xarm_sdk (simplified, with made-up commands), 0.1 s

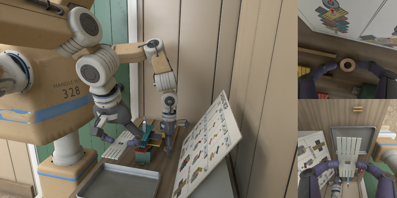R 332 -193 192, 2 34 -94, -100 6 0, 37, tips 0 -27 130, 0 27 130. L 413 122 -1, 0 0 -100, 25 -97 0, 47, tips 0 32 130, 0 -32 131. Base. Camera 522 -631 465, -24 93 -29, 97 25 0
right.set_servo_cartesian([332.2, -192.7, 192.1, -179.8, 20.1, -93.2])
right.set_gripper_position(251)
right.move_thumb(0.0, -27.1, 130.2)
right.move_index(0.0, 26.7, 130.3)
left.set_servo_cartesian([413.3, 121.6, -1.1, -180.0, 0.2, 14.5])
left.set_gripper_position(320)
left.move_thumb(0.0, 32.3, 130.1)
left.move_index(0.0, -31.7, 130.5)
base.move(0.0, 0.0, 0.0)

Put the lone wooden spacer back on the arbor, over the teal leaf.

right.set_servo_cartesian([332.5, -192.9, 191.7, -179.8, 20.0, -93.2])
right.set_gripper_position(151)
right.move_thumb(0.0, -23.3, 128.4)
right.move_index(0.0, 21.1, 127.9)
left.set_servo_cartesian([412.3, 121.1, -2.5, -180.0, 0.2, 14.5])
left.set_gripper_position(301)
left.move_thumb(0.0, 29.7, 130.1)
left.move_index(0.0, -28.8, 130.7)
base.move(-0.1, 0.0, 0.0)
